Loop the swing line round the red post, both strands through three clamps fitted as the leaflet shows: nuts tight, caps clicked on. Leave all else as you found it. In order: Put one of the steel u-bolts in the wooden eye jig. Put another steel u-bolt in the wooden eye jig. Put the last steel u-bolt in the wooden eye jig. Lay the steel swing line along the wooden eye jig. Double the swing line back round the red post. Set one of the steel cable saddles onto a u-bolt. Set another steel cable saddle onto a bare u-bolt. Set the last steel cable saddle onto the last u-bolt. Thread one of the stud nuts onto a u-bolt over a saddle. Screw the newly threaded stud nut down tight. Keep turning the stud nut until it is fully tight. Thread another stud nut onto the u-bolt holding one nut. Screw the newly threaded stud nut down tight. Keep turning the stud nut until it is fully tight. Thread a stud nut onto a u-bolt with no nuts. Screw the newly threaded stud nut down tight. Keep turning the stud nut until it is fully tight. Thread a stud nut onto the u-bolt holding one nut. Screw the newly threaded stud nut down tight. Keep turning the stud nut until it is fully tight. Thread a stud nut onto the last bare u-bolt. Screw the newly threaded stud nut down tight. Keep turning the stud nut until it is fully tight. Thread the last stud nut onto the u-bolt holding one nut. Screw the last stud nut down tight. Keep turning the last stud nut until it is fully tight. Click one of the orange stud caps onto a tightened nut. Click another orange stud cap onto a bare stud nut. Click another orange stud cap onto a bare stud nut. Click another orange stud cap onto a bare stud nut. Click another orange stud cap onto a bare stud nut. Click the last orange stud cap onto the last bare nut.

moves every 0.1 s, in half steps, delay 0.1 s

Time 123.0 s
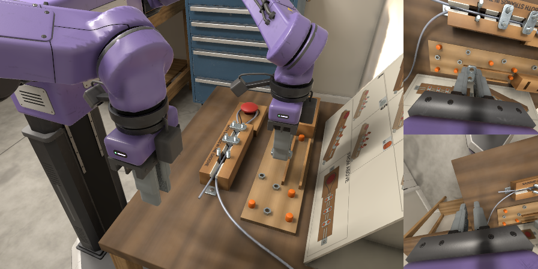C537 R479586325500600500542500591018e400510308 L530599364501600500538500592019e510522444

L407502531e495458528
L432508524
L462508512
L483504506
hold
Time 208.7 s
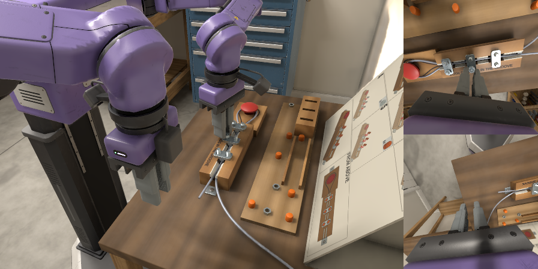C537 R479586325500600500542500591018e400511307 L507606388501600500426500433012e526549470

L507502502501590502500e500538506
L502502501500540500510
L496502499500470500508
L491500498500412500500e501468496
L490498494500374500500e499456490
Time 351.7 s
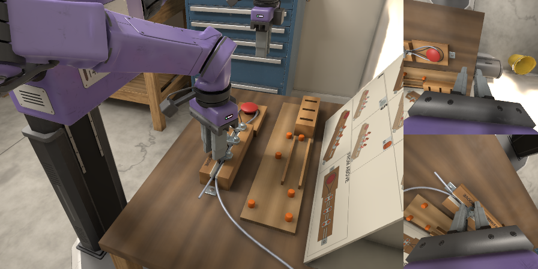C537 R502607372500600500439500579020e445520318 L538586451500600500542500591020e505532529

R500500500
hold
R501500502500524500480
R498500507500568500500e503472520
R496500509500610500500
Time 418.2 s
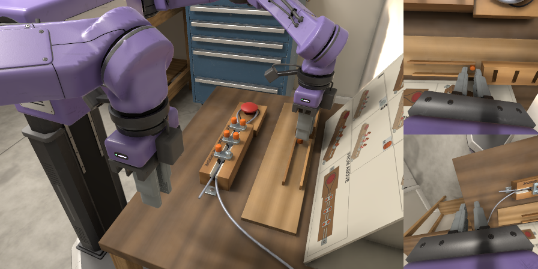C537 R480586324500600500541500591018e400525300 L554610389500600500548500588018e525541466

hold
L500500500
hold
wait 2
L501508502
L501516502
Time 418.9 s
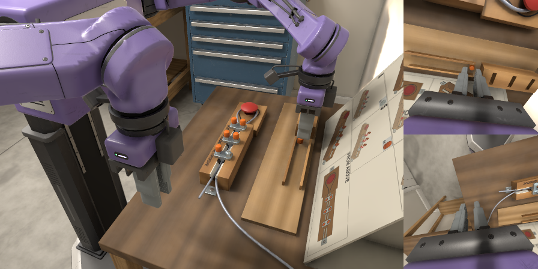C537 R480586325500600500541500591018e400525300 L554610389500600500539500592018e525541467

L501520502
L501518502
L500516500
L500514500
hold
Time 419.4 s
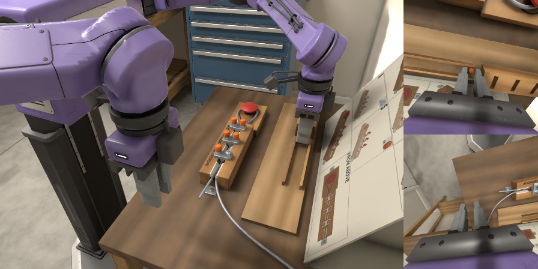C537 R480586324500600500541500591018e400525300 L554614390500600500539500592018e525542466

L500504500
hold
hold
L500500500500498500482
hold
hold
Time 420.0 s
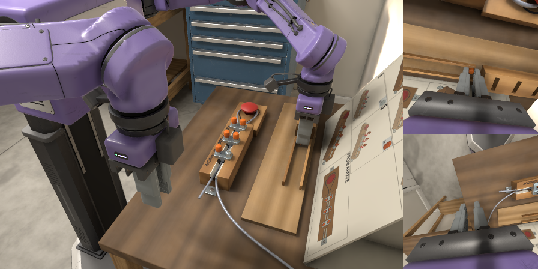C537 R480586324500600500541500591018e400525300 L554614390500600500538500592013e525543466

hold
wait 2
L500484500
L498468499
L492450494
L478442487e496476499
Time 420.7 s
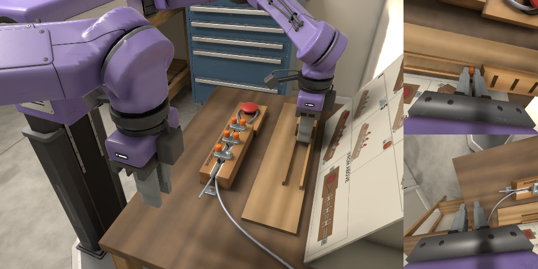C537 R480586324500600500541500591018e400525300 L554611389500600500538500593013e525541466

L447442472
L413448459
L383458446
L364470440e482468461
L360486437
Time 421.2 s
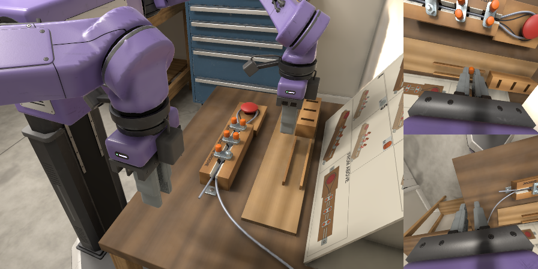C537 R480586324500600500541500591018e400525300 L536600380500600500538499593013e522532462

L364498438
L385504447
L411504459e479490460
L446504477e490500476
hold
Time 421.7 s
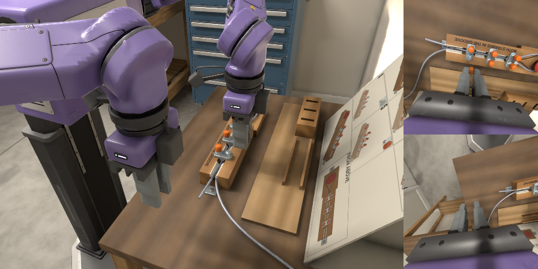C537 R480586324500600500541500591018e400525300 L514600370500600501538499593013e518529453

hold
L500500500
hold
hold
hold
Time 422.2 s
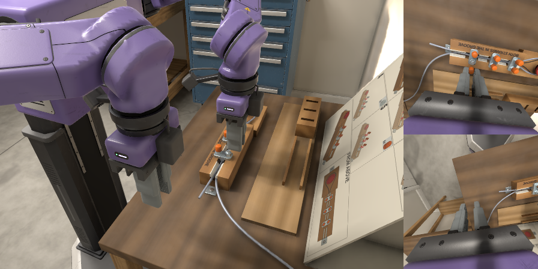C537 R480586324500600500541500591018e400525300 L513600369500600500538500593013e518530452

hold
L491506506
L482512509
L482520509
L489522505
L497518503
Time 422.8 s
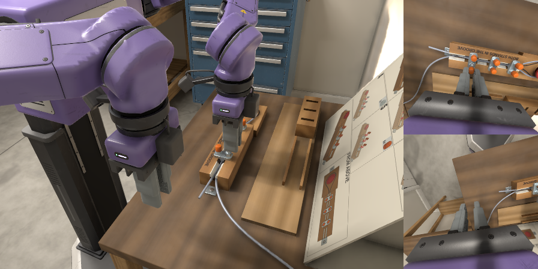C537 R480586324500600500541500591018e400525300 L511602370500600500538500593013e518530452

hold
hold
hold
L500508500
L500512500
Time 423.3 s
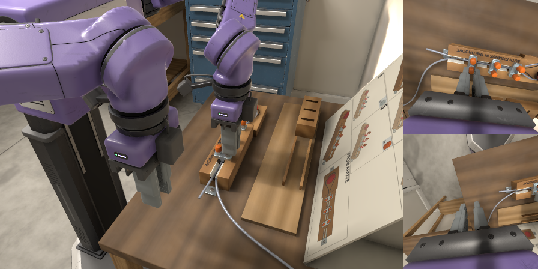C537 R480586325500600500541500591018e400525300 L510604371500600500538500593013e518530452

L500518500
L500522500
L500522500500500500500
hold
L500512500
